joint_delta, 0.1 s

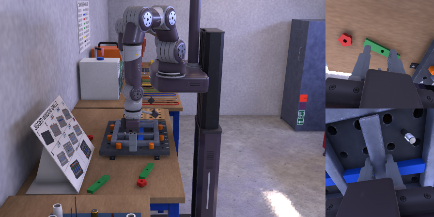R joints -47 54 27 116 0 -17 47, 228 -8 70, 0 0 -100, 0 -100 0, 25. L joints 55 28 49 103 -22 0 -33, 219 412 126, 0 0 -100, 1 -100 0, 35. Torso joints 878. Base. Camera 161 1751 692, -4 -96 -29, -100 4 2

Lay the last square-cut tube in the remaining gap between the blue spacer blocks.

R500509501492499498501475 B500500500
